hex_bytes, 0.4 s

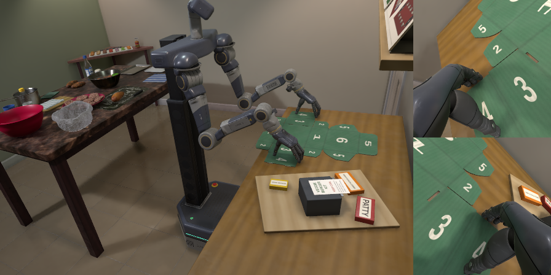R 280 735 1095, -5 100 3, 92 6 -39, 95, tips 15 -8 124, 21 102 125, 4 101 125, -13 103 122, -28 101 104. L 485 735 1498, -5 100 3, -86 -6 51, 95, tips 15 8 124, 21 -102 125, 4 -101 125, -12 -102 122, -28 -101 104. Base. Camera 752, -5 48 87, 99 11 0

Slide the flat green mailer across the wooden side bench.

80C8017438017EC8071437FF84E8017FF7E27FE8057D07F38017CD8008007D98178087FB7288008008000CC7FE7E57F98008227FA7FE80E80780181580180081B80A800800800
